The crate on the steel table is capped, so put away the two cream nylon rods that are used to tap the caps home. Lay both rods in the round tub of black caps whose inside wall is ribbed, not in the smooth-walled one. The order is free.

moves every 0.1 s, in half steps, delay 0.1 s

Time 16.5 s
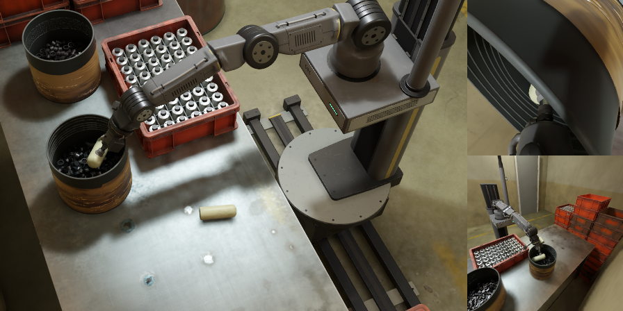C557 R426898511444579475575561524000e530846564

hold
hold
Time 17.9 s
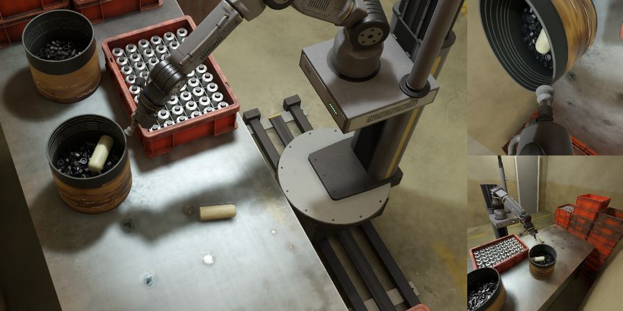C557 R448878515445576465564565542040e538806579

R562522493503464508500
R559520491505464510500
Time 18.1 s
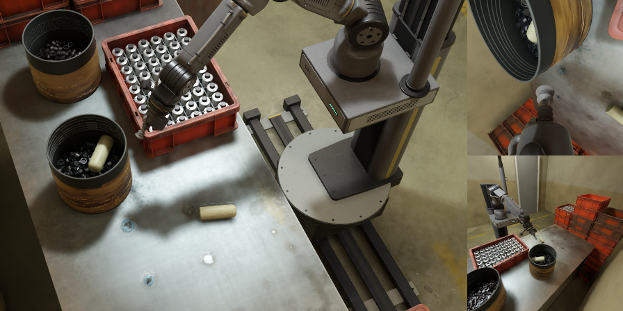C557 R455881514448575458555566551040e540803583

R559522491505466510500
R559522491503466508500
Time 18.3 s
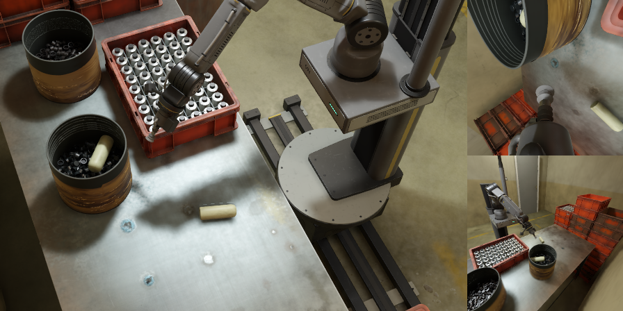C557 R462883513452574453545567559040e540802587

R559522491503464508500
R560524493503464510500
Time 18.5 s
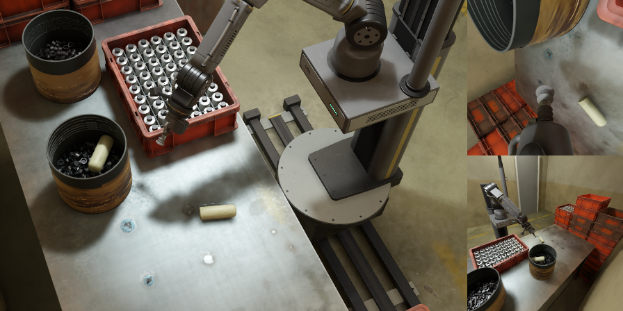C557 R469885512456573447535568565040e540801590

R561522491503466510500
R561522491503466508500
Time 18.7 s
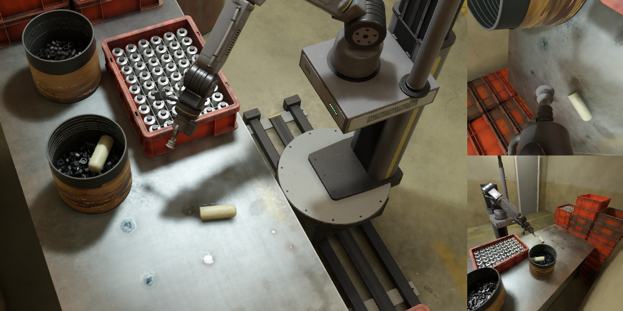C557 R476888511460572443523568570040e540801594

R559524491505464508500
R560524493505464508500
